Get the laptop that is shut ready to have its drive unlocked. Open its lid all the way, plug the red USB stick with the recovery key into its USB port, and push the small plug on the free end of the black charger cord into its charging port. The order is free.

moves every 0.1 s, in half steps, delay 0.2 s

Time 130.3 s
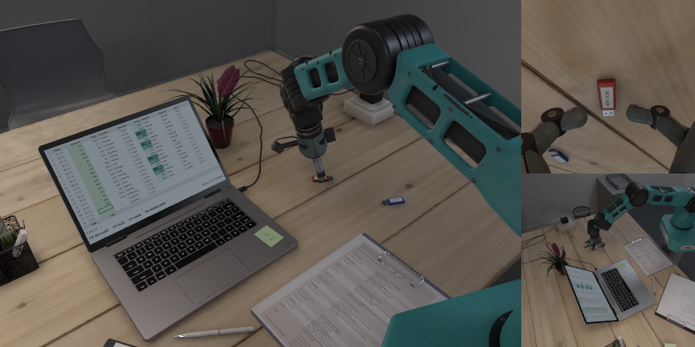C538 R539662455527596502490500599029t500477608i519586609m500521609r481586608

R499514498504502500500
R501528497
R501528497503502501500
R500520500
R500510500
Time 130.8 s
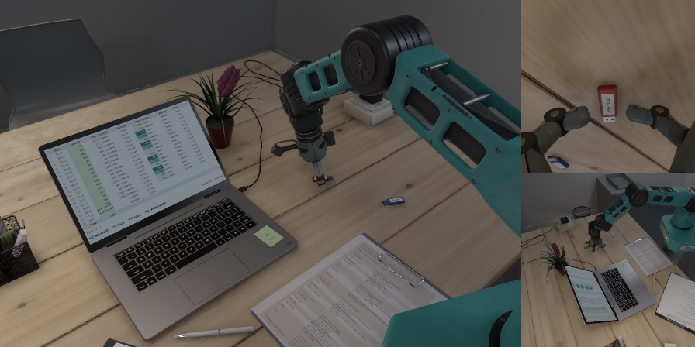C538 R539666455527596504491498600028t500477608i519586609m500521609r481586608

hold
Ri500501499
Ri500500499
Rm500498500
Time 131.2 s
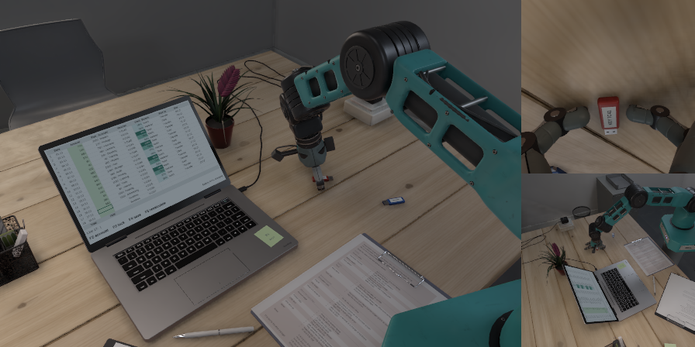C538 R539668455527596504491498600028t500478608i519586609m500521609r481586608

Rt500503500m500495500
Rt500504500i500501499m500495500
Rt500504500m500495500
Rt500504500m500495500
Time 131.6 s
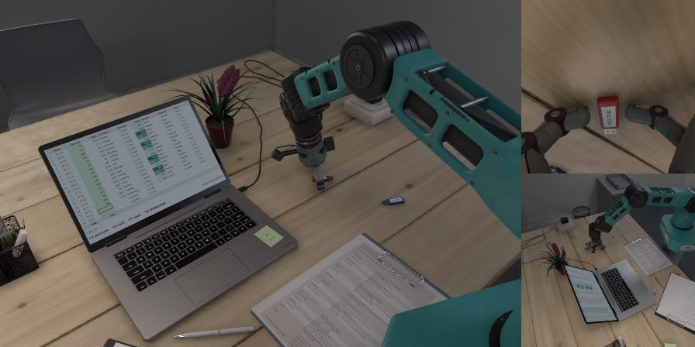C538 R539668455527596505491498600024t500479608i519585610m500518609r481586608

Rm500495500
Rt500503500m500495500
Rt500504500m500495500
Rt500500499m500499499
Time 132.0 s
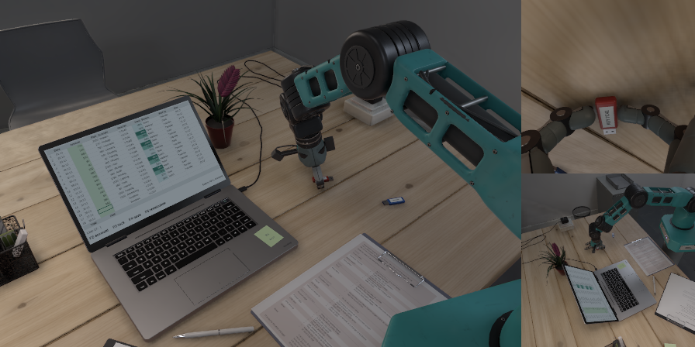C538 R539668455527596505491498600015t500482608i519585610m500513609r481586608

Rt500506496i500500499m500490493r500498501
Rt500512491i500498502m500481485r500496503
Rt500515490i500495504m500477483r500495504
Ri500494505m500477482r500495504
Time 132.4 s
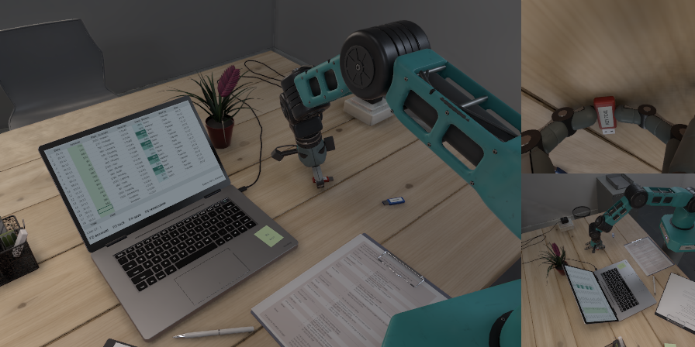C538 R539668455527596505491498600012t500484607i519584610m500511608r481584610

R502502499t500517489i500493505m500475481r500495504
Rt500518488i500494505m500474480r500495504
R502502499499500498500r500494504
hold
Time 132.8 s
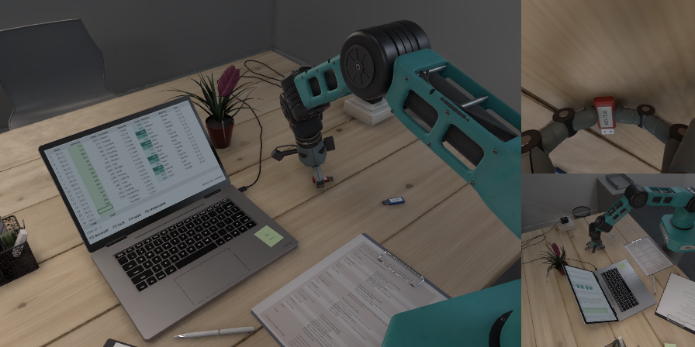C538 R539667455527596505491497600011t500484608i519583611m500511609r481579615

Ri500493505m500474478r500494504
Ri500493505r500494503
hold
R499502498i500495504r500496502
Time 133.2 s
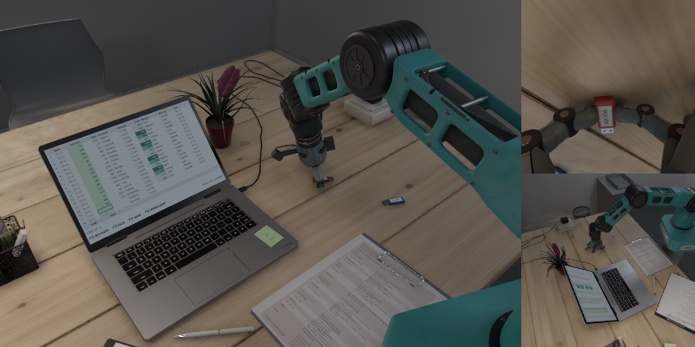C538 R539667455527596505491497600011t500484608i519582612m500510610r481573618

R499494498r500496502
R502484499
R502478499i500493505r500497501
R500478500
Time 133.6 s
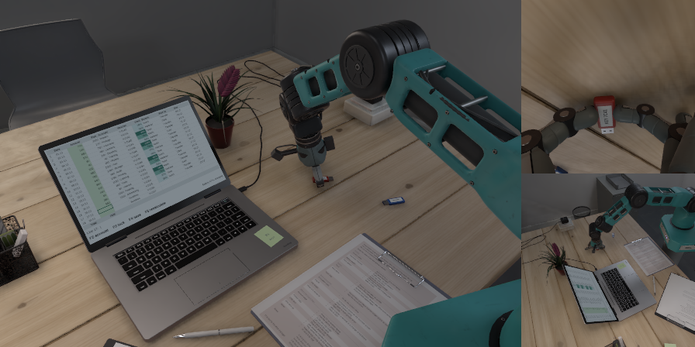C538 R539666455527596505491497600011t500484608i519580614m500510610r481567621

R500486500
R500496500
hold
hold
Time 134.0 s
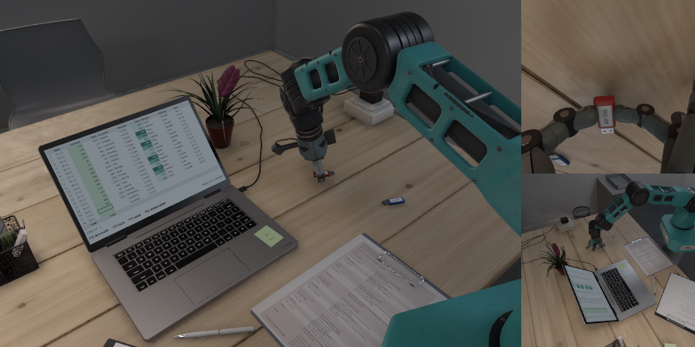C538 R539663455527596505491498600011t500484608i519575618m500510610r481565622

Ri500510492r500510495
Ri500511491r500516491
Ri500512490r500516490
Ri500507494r500513490
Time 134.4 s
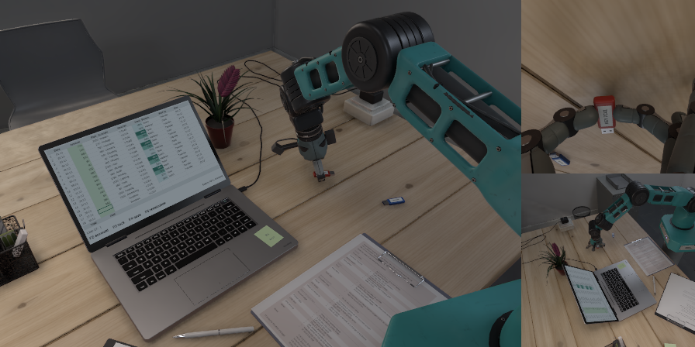C538 R539663455527596505491498600011t500484608i519581613m500510610r481573618

Rr500509492
Rr500506495
hold
hold
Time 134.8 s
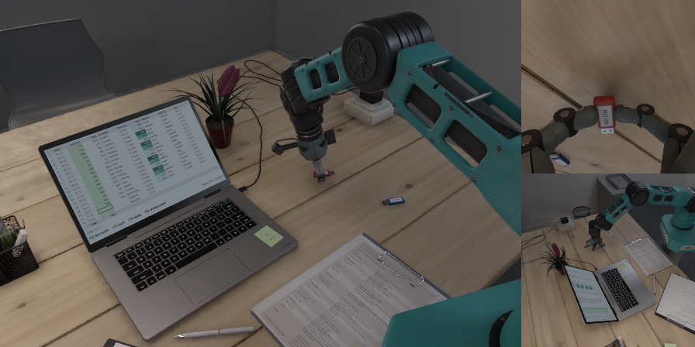C538 R539663455527596505491498600011t500484608i519587607m500510610r481586608

hold
R500498500500490500500
R497498499500476500500
R495496498500462500500
R495496498500450500500
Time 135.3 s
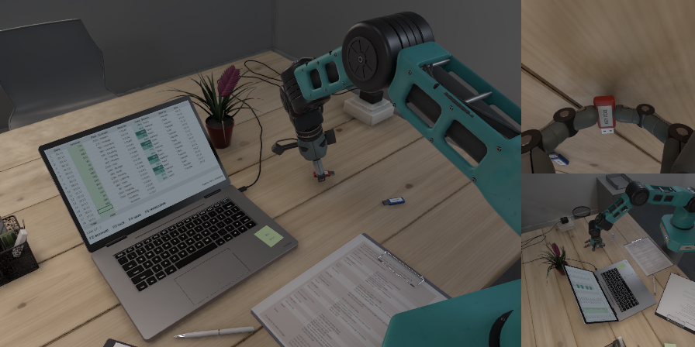C538 R539663455527596506486498599011t500484608i519587607m500510610r481588607

R494496496500444500500
R492496495500440500500
R488496496501438502500
R485498495501440502500
